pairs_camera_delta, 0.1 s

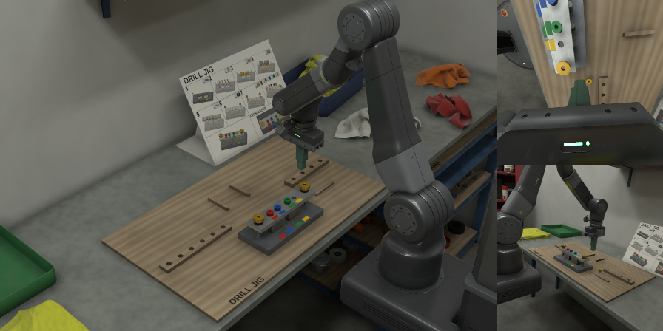R 149 -3 1857, 0 83 55, -74 -37 56, 0. Base. Camera 1163, 0 -84 -55

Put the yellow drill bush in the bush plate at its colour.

position x=+2 y=+4 z=+11 | base forward=+0 left=+0 turn_left=+0.0
